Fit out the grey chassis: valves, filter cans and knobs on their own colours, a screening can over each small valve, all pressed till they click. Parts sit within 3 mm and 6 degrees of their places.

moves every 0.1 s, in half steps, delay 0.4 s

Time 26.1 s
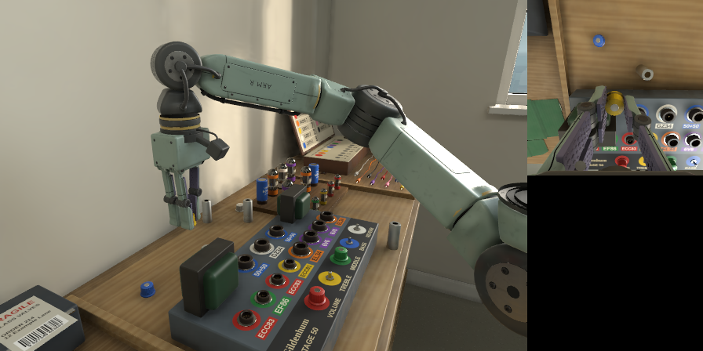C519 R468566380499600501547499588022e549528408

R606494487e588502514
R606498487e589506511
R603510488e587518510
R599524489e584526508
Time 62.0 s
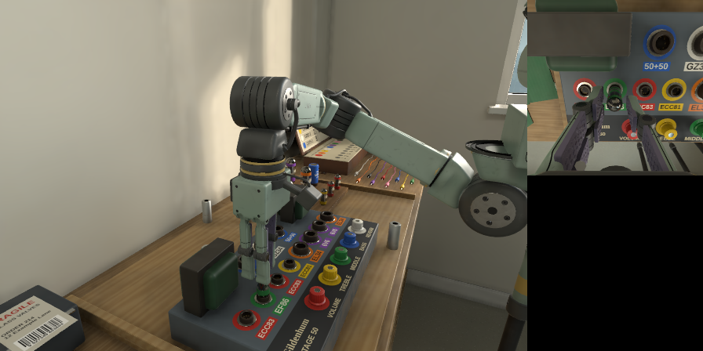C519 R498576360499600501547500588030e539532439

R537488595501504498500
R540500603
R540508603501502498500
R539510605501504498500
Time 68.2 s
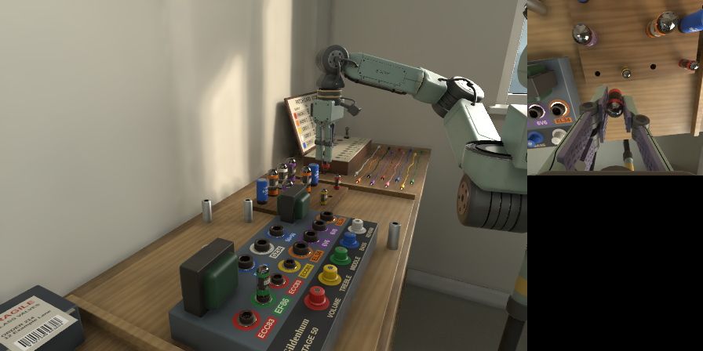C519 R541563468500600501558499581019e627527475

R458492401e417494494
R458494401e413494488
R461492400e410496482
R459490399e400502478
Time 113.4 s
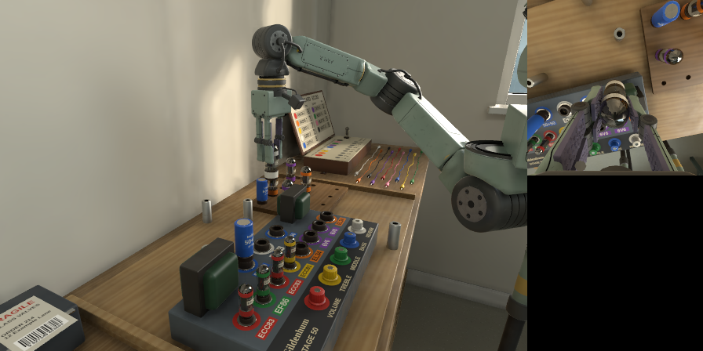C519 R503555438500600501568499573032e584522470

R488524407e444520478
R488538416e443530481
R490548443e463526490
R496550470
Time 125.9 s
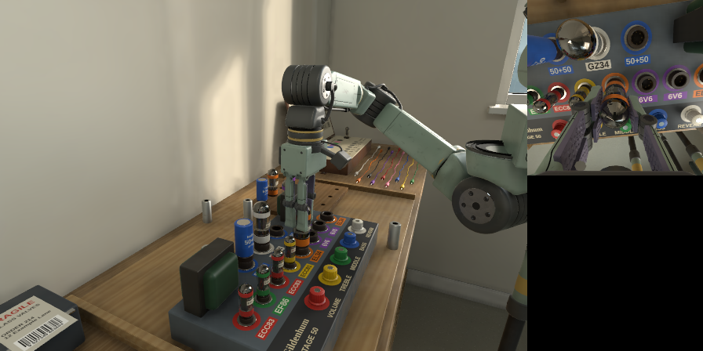C519 R517574395499600500558500581032e569530467

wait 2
R500512500
R500502500
R500498500
R500498500501500498510
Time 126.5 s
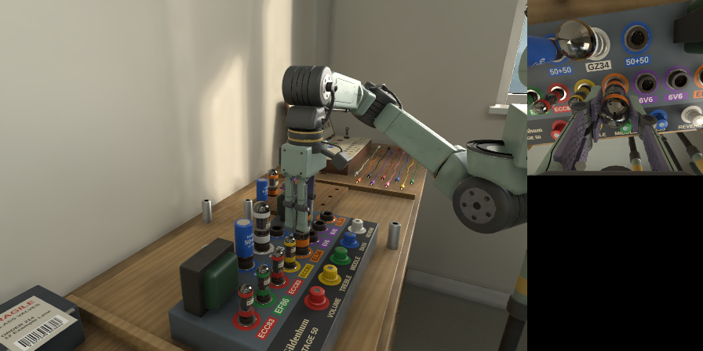C519 R517575395499600500558500581032e569530467

R500498500501500498508
hold
hold
R500498500
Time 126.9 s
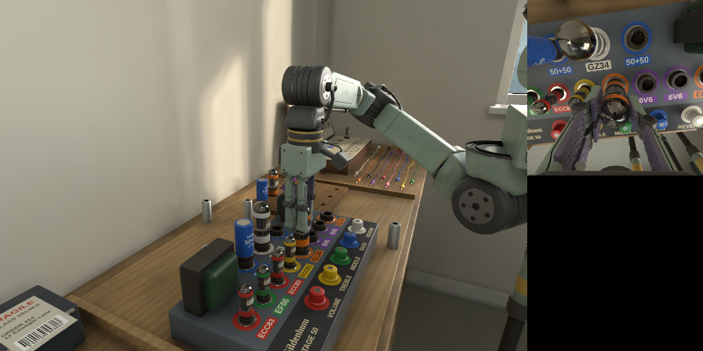C519 R517575395499600500558500581032e569530467

R500486500
R500468500
R499444502
R499426506500500500508
R495432526500498500500
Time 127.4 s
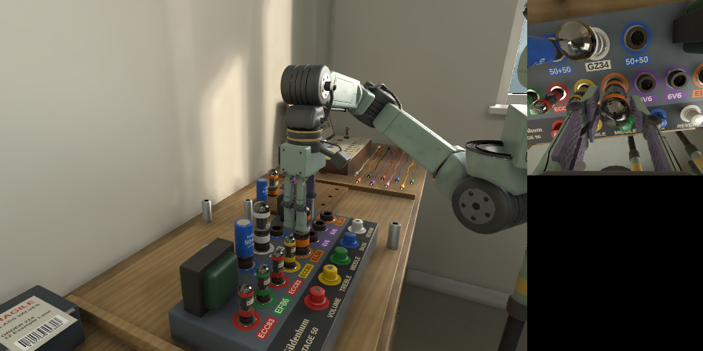C519 R517574395500600500558500581040e569530467

R489448550
R482470577500496500500e527506518
R476490594500496500500e530518526
R476508599500496500500
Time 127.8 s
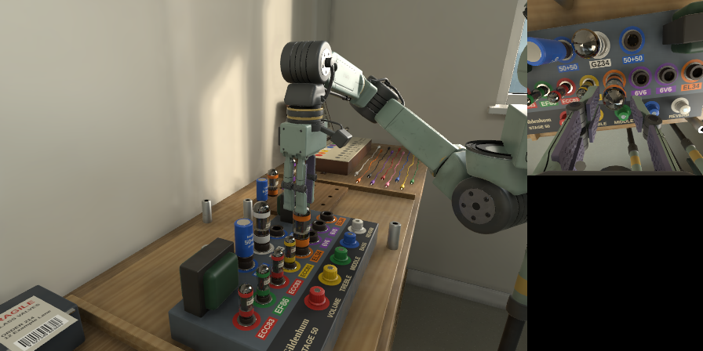C519 R517563396500600500558500581042e570526465

R475516603500496500500
R475518603502496501500e526526525
R475518603502496501500e537502516
R476516601502494501500e535496511
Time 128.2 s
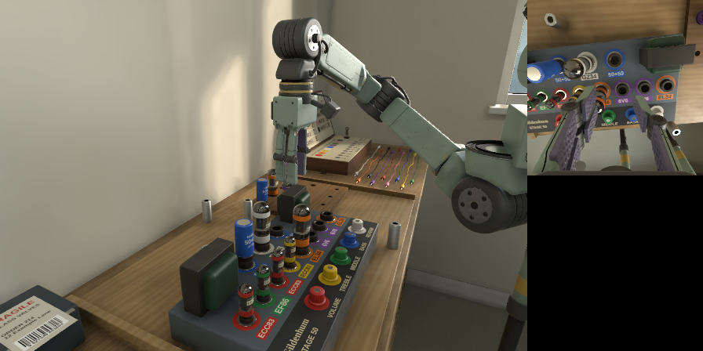C519 R514555411500600500556500583048e575527469

R477516603
R475518603502496501500
R476518601502496501500e512496503
R475520603502496501500e509490500
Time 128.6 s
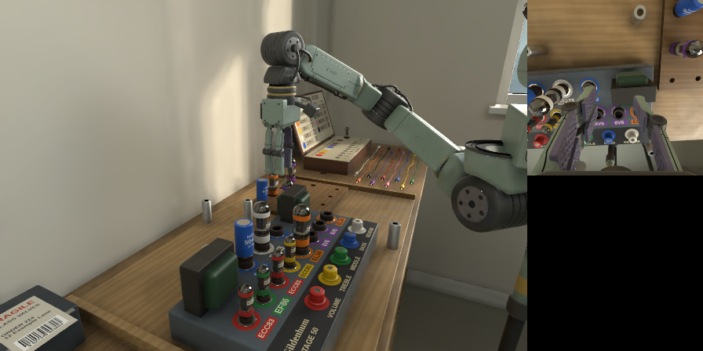C519 R508559434500600499554501584048e582532474

R475520603502496501500
R476528594502496501500
R478538586502496501500
R484546561
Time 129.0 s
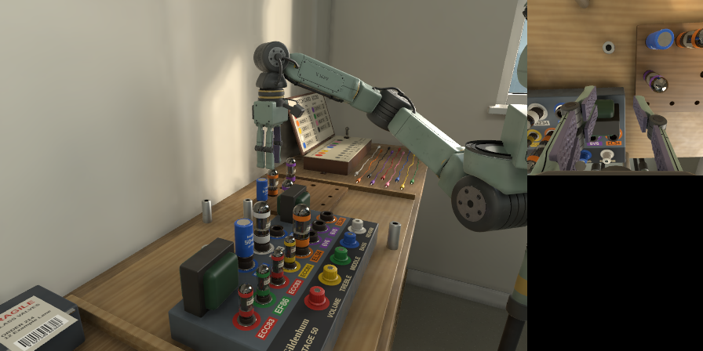C519 R503562456500600499551501586048e585534476

R489550535502498501500
R494544515
R497530503
hold
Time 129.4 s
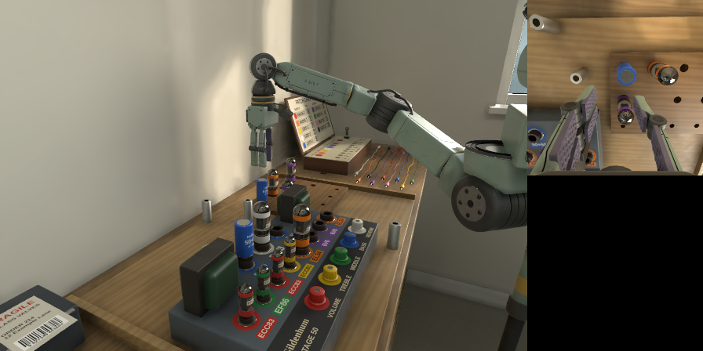C519 R498569477501600499548501588048e583537477

R500504500
hold
hold
R501524498
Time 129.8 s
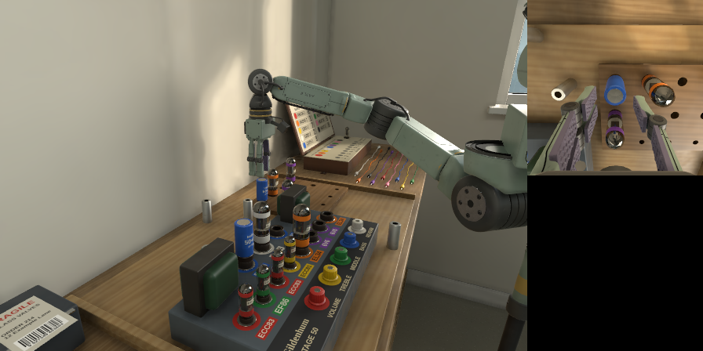C519 R497578482500600500547500588048e583542478

R501546498
R500554500
R500548500
R500534500
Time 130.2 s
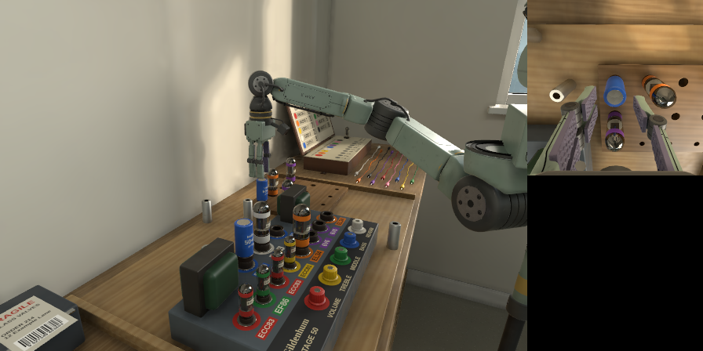C519 R497579482500600500547500588048e584542479

R500520500
R500508500
hold
hold
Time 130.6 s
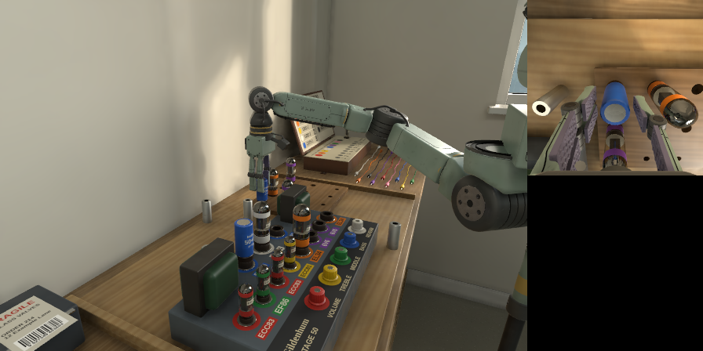C519 R497590482500600500547500588048e585547481

R500498500500500500460
R500498500500500500460
R500500500500500500460
R500500500500500500460
R500500500500500500464
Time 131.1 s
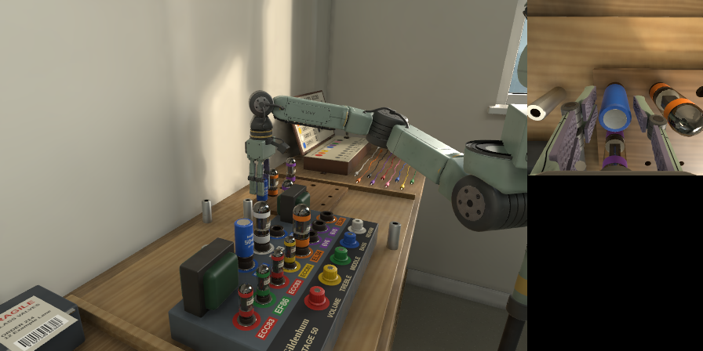C519 R497591482500600500547500588048e586549481

hold
hold
hold
R500492500
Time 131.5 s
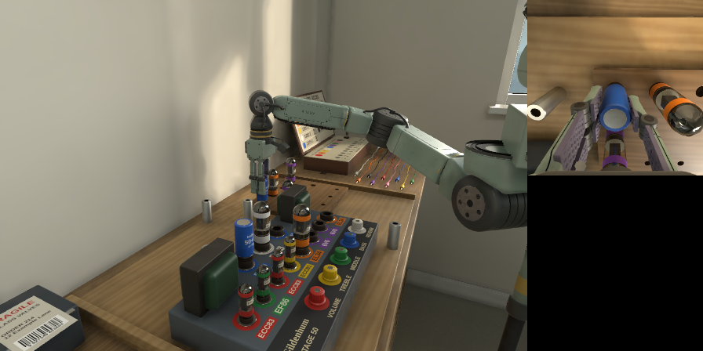C519 R497591482500600500547500588033e585548481

R500476500
R501450494
R502424481
R505412463
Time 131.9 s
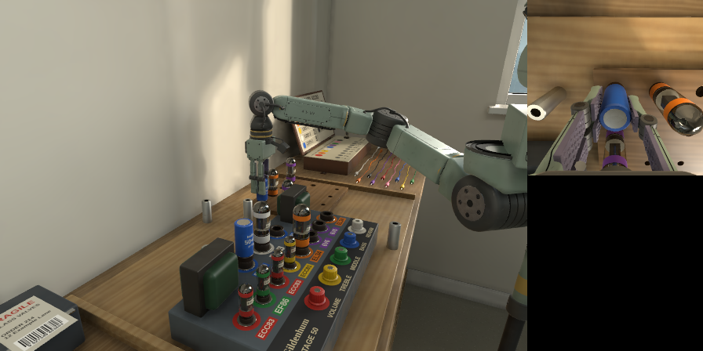C519 R497591482500600500547500588032e586548481

R509414440
R510426422
R511442409
R513452401
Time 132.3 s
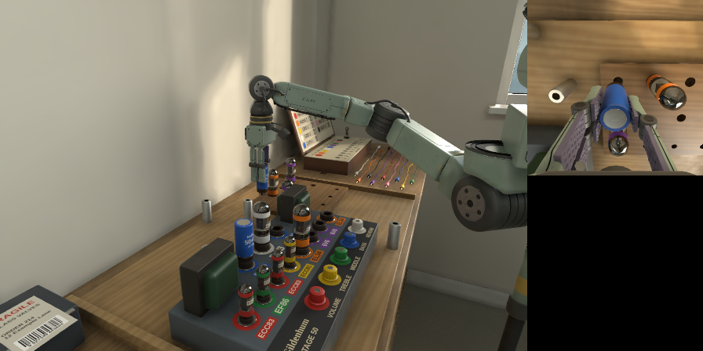C519 R497578479500600500547500588032e585543479

R513462396
R513470395
R514474393
R512480392e484472478
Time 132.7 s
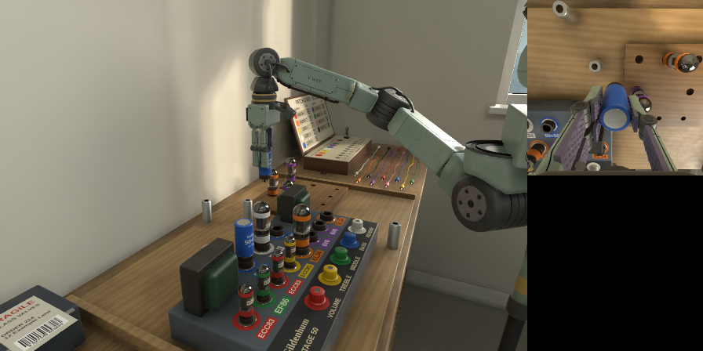C519 R500563461500600500547500588032e584534476

R513490390e480474476
R513508396e478484481
R510530413e479496489
R508548436
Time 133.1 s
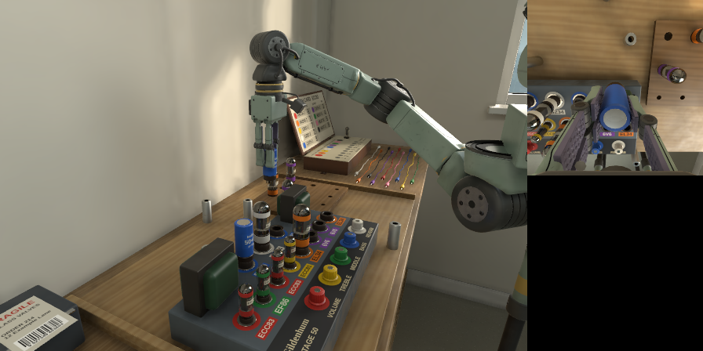C519 R503557438500600501547500588032e581528472

R505560463
R501558483
R500542496
R500524500
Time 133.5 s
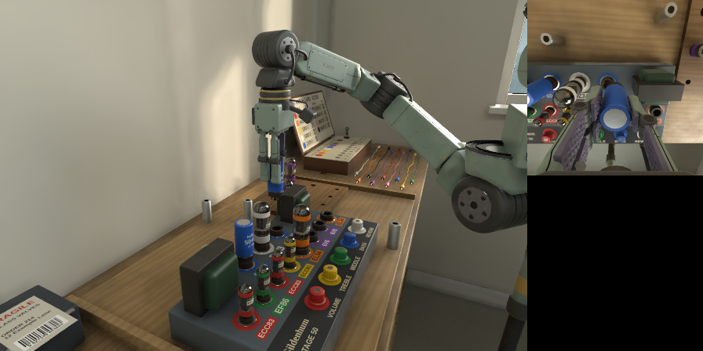C519 R505560417500600501547499588032e576524468

hold
hold
hold
R499504502
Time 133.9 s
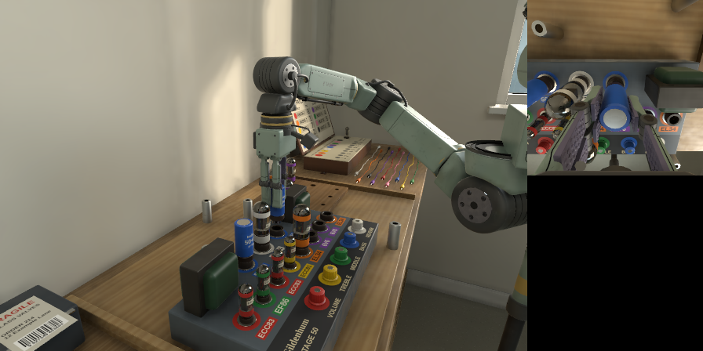C519 R506571414500600500547500588032e574528469

R499510502
R500514500
R500514500
R500516500
R500516500
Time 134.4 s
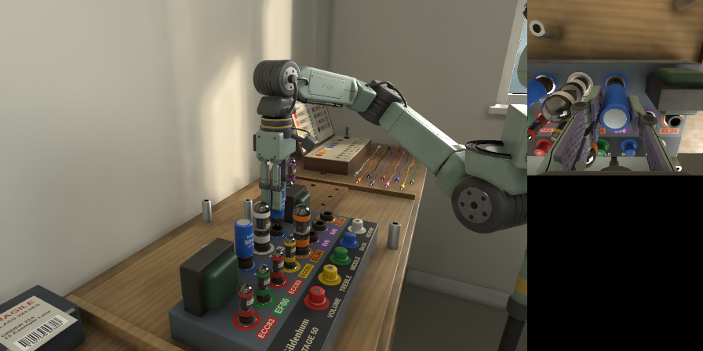C519 R505572414500600500547500588032e574529469

R500518500
R500522500
R500526500
R500528500
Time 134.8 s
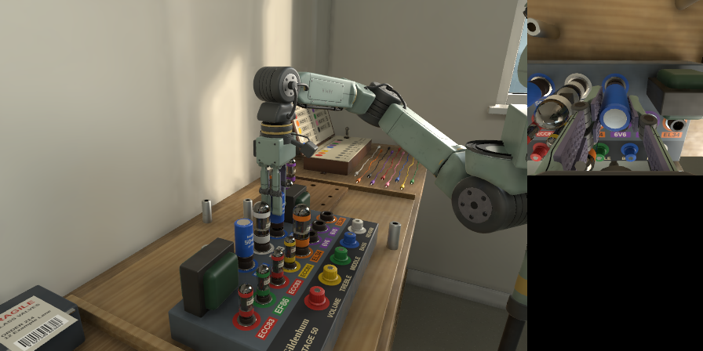C519 R505575414500600500547500588032e574530470

R500524500
hold
hold
R500512500
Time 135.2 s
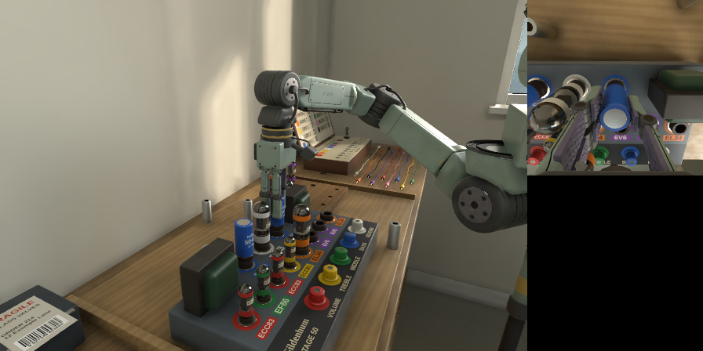C519 R506577414500600500547500588032e574531471

R500500500
R500498500
R500498500500500500510
R500498500500500500509
hold
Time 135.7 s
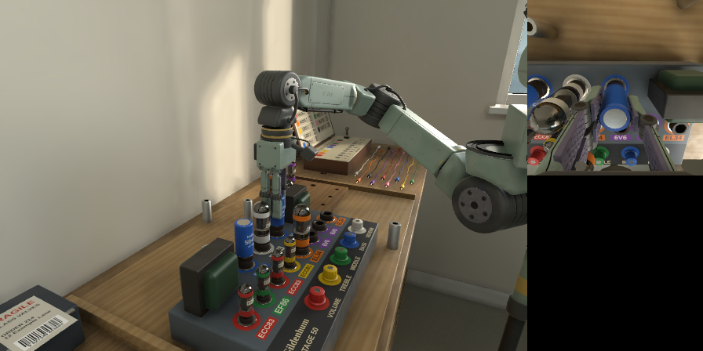C519 R506577414500600500547500588032e574531471

hold
R500498500
R500486500
R500470500
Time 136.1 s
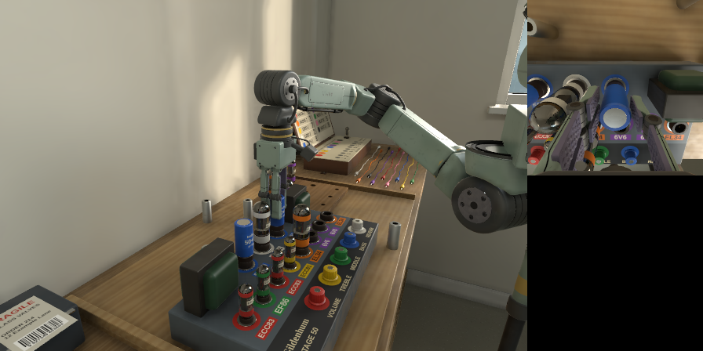C519 R506577414500600500547500588041e574531471

R500448500
R502432505500500500507e506468485
R504432521e515470491
R508442543
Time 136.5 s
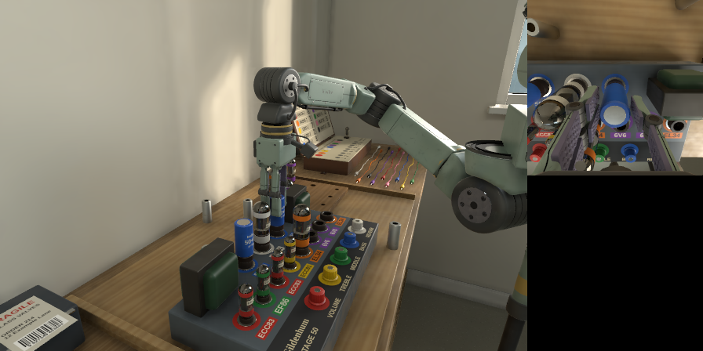C519 R505574414500600500547500588041e574531470

R511464566
R513484584
R515498596
R517506597
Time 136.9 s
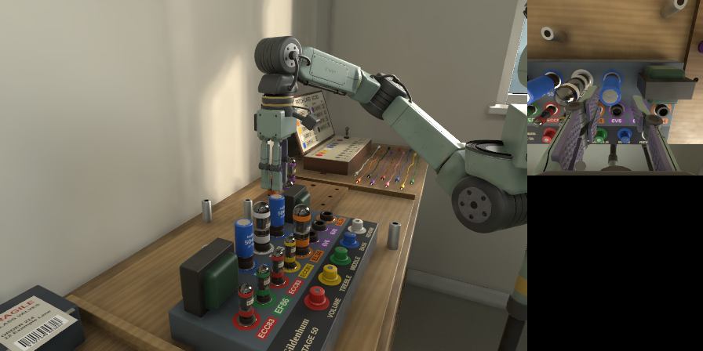C519 R506560417500600500547500588041e576525468

R518510599
R518512599e544518519
R517514597
R517520597
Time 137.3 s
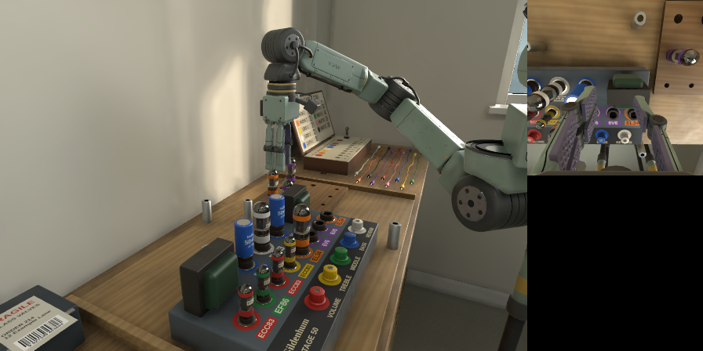C519 R509557436500600499547501588048e584527473

R514532589e537522516
R511542575e538502508
R509550550e531502505
R506552527
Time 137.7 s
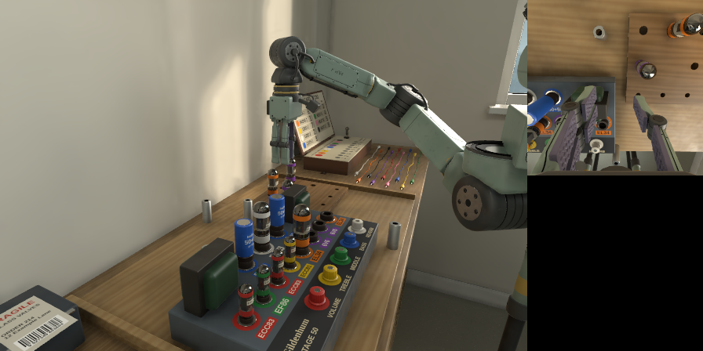C519 R513560458500600499547501588048e594532477

R500542509
R500526500
R501512498
hold
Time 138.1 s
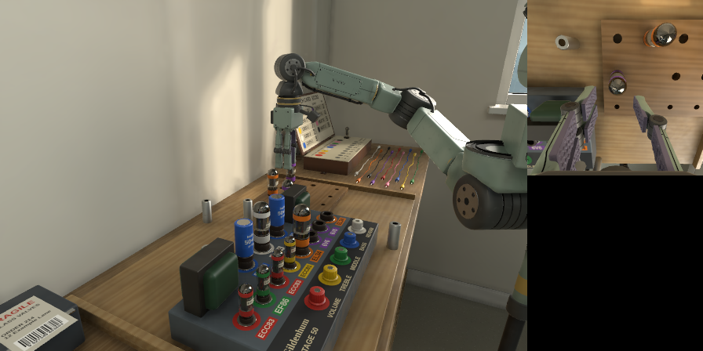C519 R516570472500600500547500588048e601535480

hold
R500526500
R501550498
R501560498
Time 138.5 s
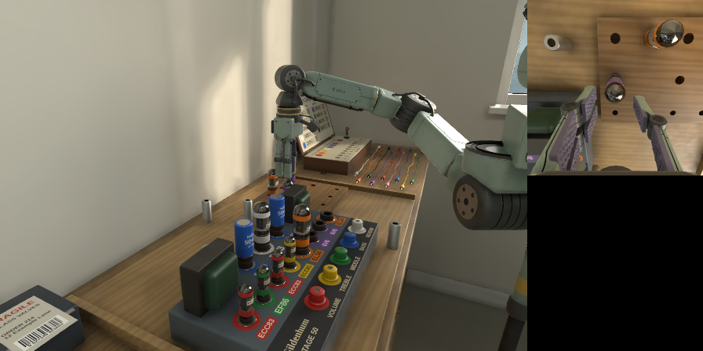C519 R516575472500600500547500588048e602538481

R502554501
R500538500
R500522500
hold
